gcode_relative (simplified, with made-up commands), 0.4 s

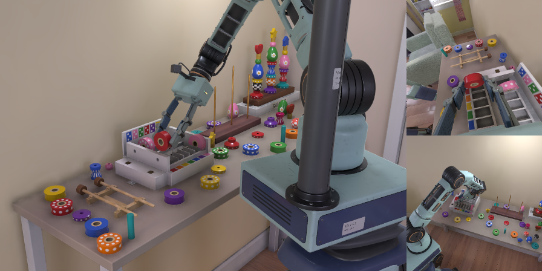R 493 148 124, -27 65 -71, 92 38 0, 52. Base. Camera -613 630 591, 82 -44 -36, -47 -88 1

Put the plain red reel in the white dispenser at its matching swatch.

G91 G1 X-0.3 Y0.6 Z-5.9 A0.0 B0.0 C0.0 S45.9
